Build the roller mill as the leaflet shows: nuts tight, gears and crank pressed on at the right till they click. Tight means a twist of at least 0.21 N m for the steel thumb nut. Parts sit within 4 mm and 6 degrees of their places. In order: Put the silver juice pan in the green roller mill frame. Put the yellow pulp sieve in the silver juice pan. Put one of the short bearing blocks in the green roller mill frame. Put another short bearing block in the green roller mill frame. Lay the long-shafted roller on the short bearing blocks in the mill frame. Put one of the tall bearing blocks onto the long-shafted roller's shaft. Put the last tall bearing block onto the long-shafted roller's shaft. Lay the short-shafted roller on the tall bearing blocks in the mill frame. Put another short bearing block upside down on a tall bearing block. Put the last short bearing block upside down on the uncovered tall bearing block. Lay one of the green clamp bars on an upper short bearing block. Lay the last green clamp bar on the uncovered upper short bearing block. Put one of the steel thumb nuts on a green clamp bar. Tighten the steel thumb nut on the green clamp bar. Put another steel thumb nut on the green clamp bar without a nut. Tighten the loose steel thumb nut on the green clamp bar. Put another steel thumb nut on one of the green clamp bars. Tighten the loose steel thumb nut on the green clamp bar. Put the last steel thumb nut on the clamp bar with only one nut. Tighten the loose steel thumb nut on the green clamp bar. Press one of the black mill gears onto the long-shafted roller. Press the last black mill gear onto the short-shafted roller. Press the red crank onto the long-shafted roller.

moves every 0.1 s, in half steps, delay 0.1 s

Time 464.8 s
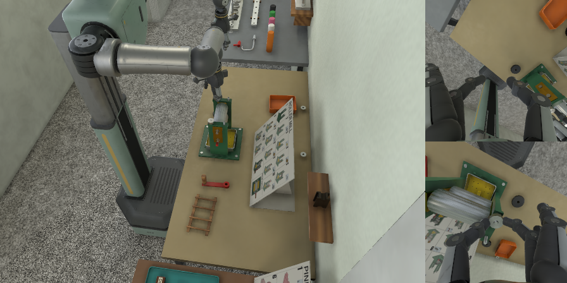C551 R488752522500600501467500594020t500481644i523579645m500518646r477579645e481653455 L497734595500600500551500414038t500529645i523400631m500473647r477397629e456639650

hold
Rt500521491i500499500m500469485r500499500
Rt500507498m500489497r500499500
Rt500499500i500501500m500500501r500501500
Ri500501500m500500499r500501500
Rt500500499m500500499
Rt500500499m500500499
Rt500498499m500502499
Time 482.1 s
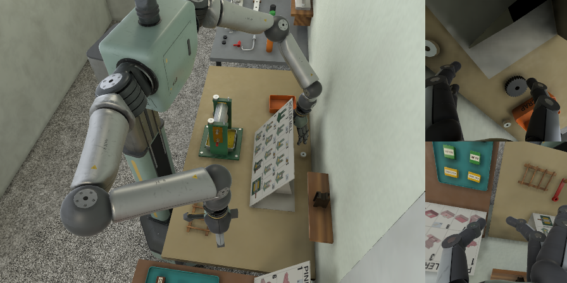C551 R491734351500600500489500599036t500472645i523602629m500526647r477602629e428640324 L578801510485598510429482569126t500567645i523430647m500412640r477422645e550676536

L503496531
L503498531
L504498533
L503496531499500498500
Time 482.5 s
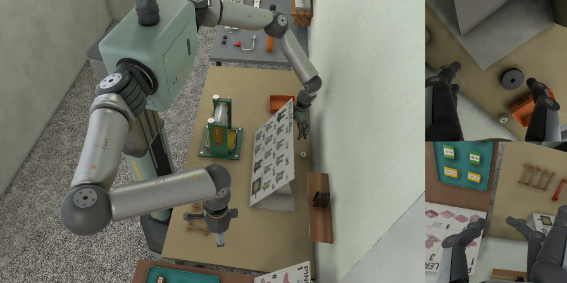C551 R491734351500600500489500599036t500472645i523602629m500526647r477602629e427640324 L580800516485598510429483569126t500567645i523430647m500412640r477422645e549675540

L503496531500500496500
L504496533500500496500
L504498533499500496500
L503498531499500496500
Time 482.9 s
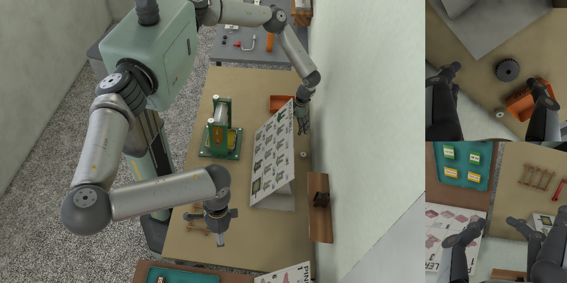C551 R490734351500600500489500599036t500472645i523602629m500526647r477602629e427640324 L581799523488599510429484569126t500567645i523430647m500412640r477422645e548673546

L504496533499500496500
L505494535500500494500
L502492540499500492500
L504492544499500492500e489480538
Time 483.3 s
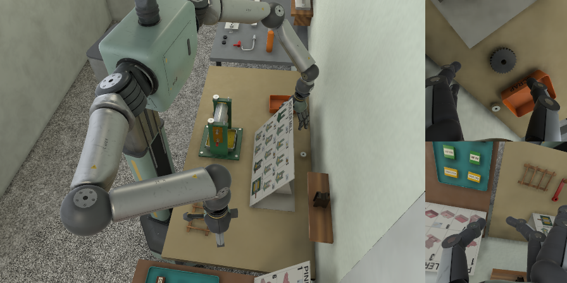C551 R491734351500600500489500599036t500472645i523602629m500526647r477602629e428640324 L582798530491599509428488569126t500567645i523430647m500412640r477422645e546671554

L502492544499500492500e487480539
L499488541498500490500e485480544
L492484541497500486500
L485480534496500484500
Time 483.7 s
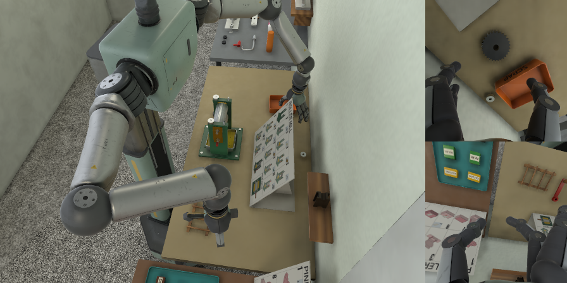C551 R491734351500600500489500599036t500472645i523602629m500526647r477602629e427640324 L583795540499600508428494569126t500567645i523430647m500412640r477422645e543666564

L480480527496498484500
L488486513498498488500
L495496504
hold
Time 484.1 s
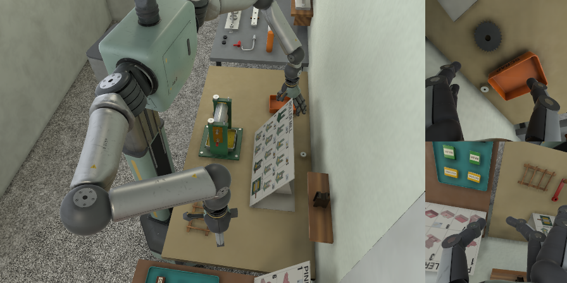C551 R490734351500600500489500599036t500472645i523602629m500526647r477602629e427640324 L580791544509599506427502569126t500567645i523430647m500412640r477422645e538663573

hold
Lt500501499i500502500m500495497r500498499
Lt500498500
Lt500497500i500502500
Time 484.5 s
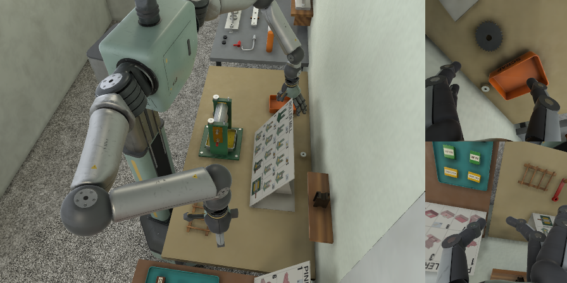C551 R491734351500600500489500599036t500472645i523602629m500526647r477602629e428640324 L580791544508599506427502569126t500567645i523432647m500410638r477421644e538663572

Lt500496501i500503500
Lm500499499
Lt500497500i500503500
Lt500497500i500503500
hold
Lt500497500
Lt500497500
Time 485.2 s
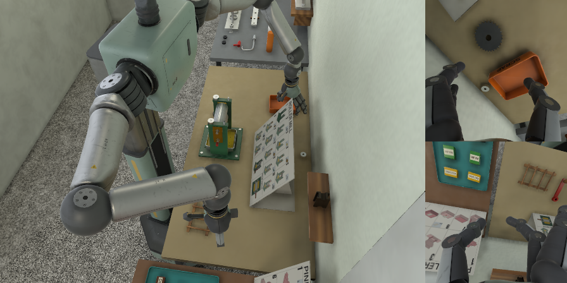C551 R491734351500600500489500599036t500472645i523602629m500526647r477602629e428640324 L580791544508599506427502568126t500559646i523438647m500407636r477420644e538663572

Lt500497500
Lt500497500
Lt500497500
R498504501 L498500501t500497500
R498510501e500508500 Lt500497500e499502503
R498516501e500514500 L498500501t500497500e497506508
R498520501e500520500 Lt500497500e495508510
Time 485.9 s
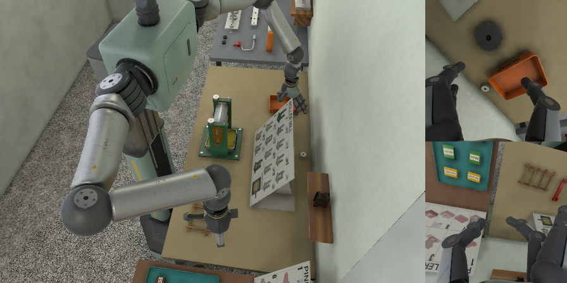C551 R491735351500600500489500599036t500472645i523602629m500526647r477602629e428642324 L580791544508599506427502568126t500556646i523438647m500407636r477420644e537664573

R498526501e500526500 Lt500497500e494510511
R496532501e500530500 Le494512513
R498536501e500534500 L498500501t500497499e493516516
R498538501e500540500 Le491520516
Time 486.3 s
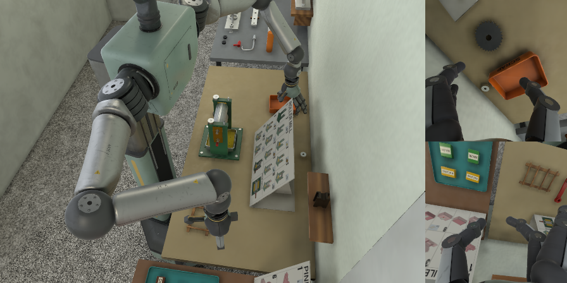C551 R490741351500600500489500599036t500472645i523602629m500526647r477602629e428648324 L580791544509599506427502568126t500553646i523438647m500407636r477420644e536667576

R498540501e500540500 Lt500497499e489522515
R498542501e502536499 Lt500497499e492520512
R498542501e502536499 Lt500496499e494520511
R498542501e500538500 Lt500496499e492522512
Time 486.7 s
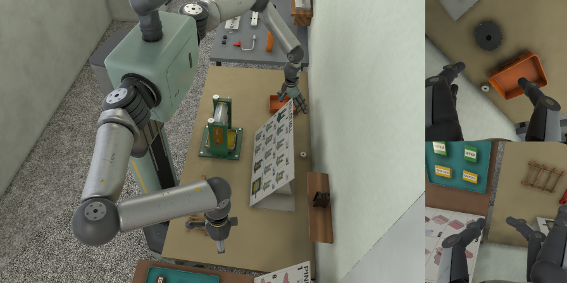C551 R491750351500600500489500599036t500472645i523602629m500526647r477602629e428656324 L580791544509599506427502568125t500549645i523438647m500407636r477420644e534671579

R498542501e500540500 Lt500496499e490524512
R498538501e500536500 Lt500496499e493522509
R498536501e500536500 L498502501e493522509
R498532501e498536501 Le491526510
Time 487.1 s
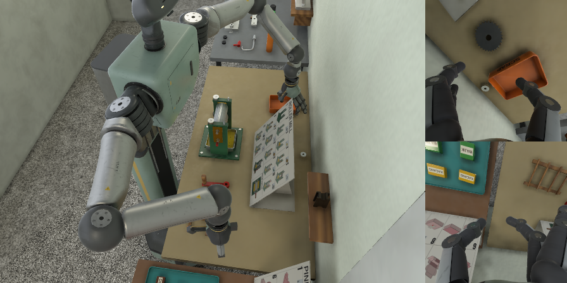C551 R491759351500600500489500599036t500472645i523602629m500526647r477602629e428665324 L580791544509599506427502569120t500545643i523438647m500407636r477420644e532676582

R498528501e498532501 L498502501e493524509
R498522501e500524500 Le496518506
R497518499e500516500
R497512499e500508500 L498504501
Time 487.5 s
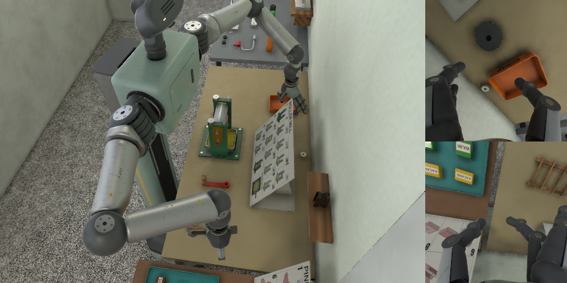C551 R491764351500600500489500599036t500472645i523602629m500526647r477602629e428670324 L580791544509599506427502568119t500544643i523438647m500407636r477420644e530681584

hold
hold
L500500500498498501500
L499498496488488509500
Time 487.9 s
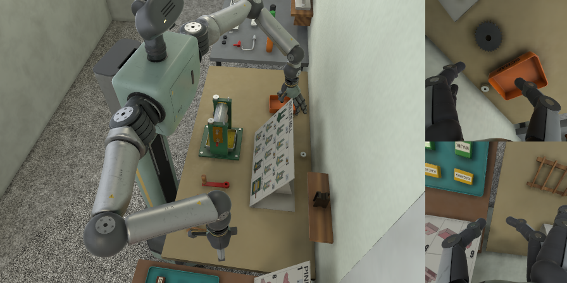C551 R491765351500600500489500599036t500472645i523602629m500526647r477602629e427671324 L580791544508599506427502568119t500544643i523438647m500407636r477420644e530681584

L497494493477476518500
L498492490473468523500
L498492488471468524500
L496494489470468522500
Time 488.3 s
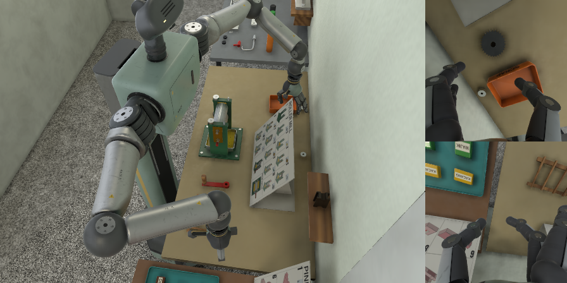C551 R490765351500600500489500599036t500472645i523602629m500526647r477602629e427671324 L580790542496599490415502553119t500544643i523438647m500407636r477420644e530682584

L496494491470468522500
L496492489471468524500
L496494489473468523500
L497496486472468522500
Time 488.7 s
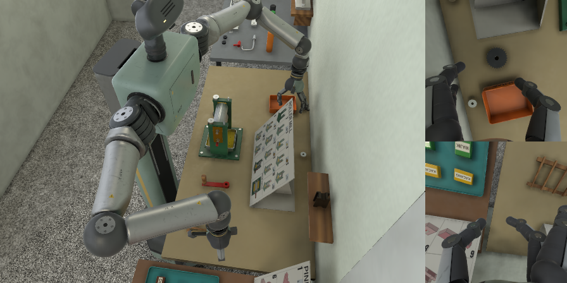C551 R490765351500600500489500599036t500472645i523602629m500526647r477602629e427671324 L579788539484593466405496531119t500544643i523438647m500407636r477420644e529684584

L496496484470468522500
L498496484471468524500
L499496481473470525500
L500498477474472527500
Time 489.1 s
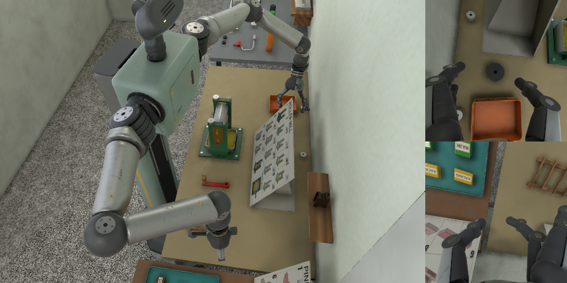C551 R490765351500600500489500599036t500472645i523602629m500526647r477602629e427671324 L579786535480579443402483510119t500544643i523438647m500407636r477420644e529687584

L501498474472472528500
L501500474473472530500
L500500472473472530500
L502500467473470530500
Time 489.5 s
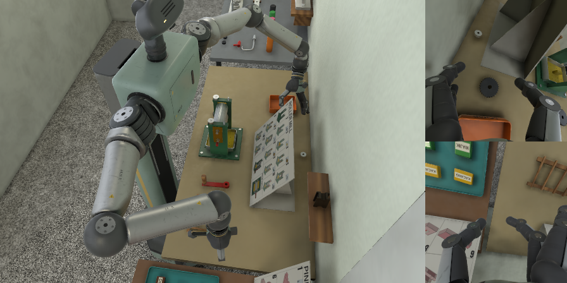C551 R490765351500600500489500599036t500472645i523602629m500526647r477602629e427671324 L579785528479561424408462495119t500544643i523438647m500407636r477420644e530694582

L502500467473472530500
L502502467473472530500
L502502467475472529500
L500502468473470530500
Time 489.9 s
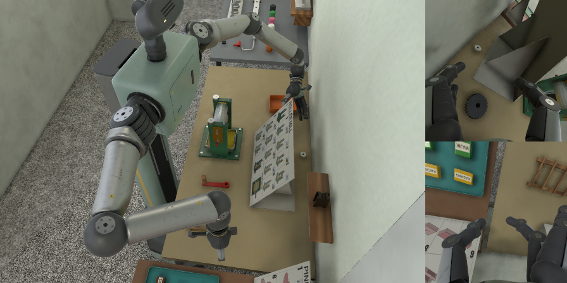C551 R491765351500600500489500599036t500472645i523602629m500526647r477602629e427671324 L580785521485540410421440486119t500544643i523438647m500407636r477420644e526704582

L500500466475472529500
L500502466479476523500e466558496
L500504461485482517500e472554489
L499506460491490510500e482540488
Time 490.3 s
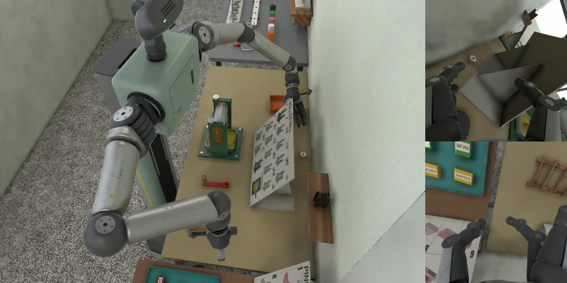C551 R490765351500600500489500599036t500472645i523602629m500526647r477602629e428670324 L581784513497523403437424484119t500544643i523438647m500407636r477420644e519716582

L501502457e494530485
L500502455e496526484
L498506456e497524482
L498506456e497524482
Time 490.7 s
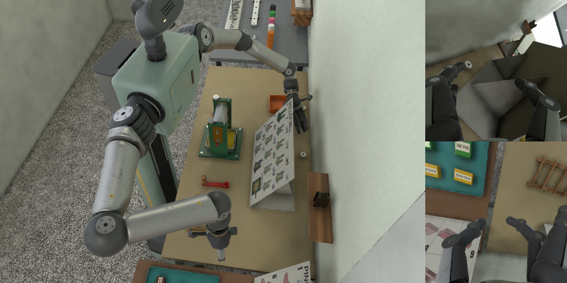C551 R491765351500600500489500599036t500472645i523602629m500526647r477602629e428671324 L581785504499520402440421485119t500544643i523438647m500407636r477420644e518722578

L496506456e495524482
L494506457e496522484
L496504463e499516485
L498502479
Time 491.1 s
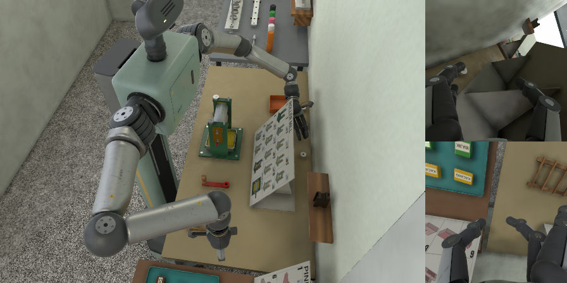C551 R490765351500600500489500599036t500472645i523602629m500526647r477602629e428671324 L581786494498520402440422485119t500544643i523438647m500407636r477420644e517726575

hold
hold
hold
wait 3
L500504489503504501500
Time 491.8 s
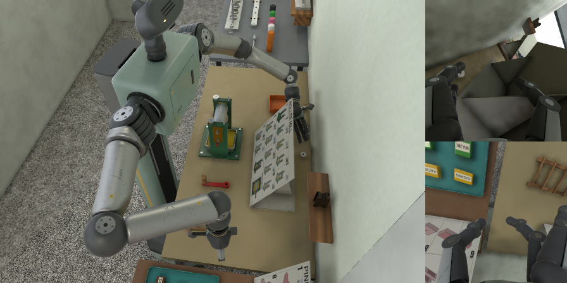C551 R490765351500600500489500599036t500472645i523602629m500526647r477602629e428671324 L581786492498520402440422485119t500544643i523438647m500407636r477420644e517727575

L503506480507508502500
L505506474509508501500
L503506475509508501500
L500506477505506502500
